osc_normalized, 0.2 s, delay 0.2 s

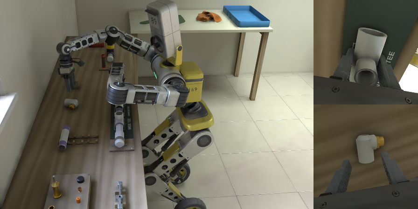R 554 -91 109, -4 18 -98, 19 97 17, 55. L 306 -6 34, 0 0 -100, -99 10 0, 40. Base. Camera 427 1507 953, -18 -83 -52, -98 20 2

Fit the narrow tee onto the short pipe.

[0.040, 0.013, -0.010, -0.089, -0.013, -0.064, 0.00, 0.000, 0.000, 0.000, 0.000, 0.000, 0.000, 0.45, 0.000, 0.000, 0.000]
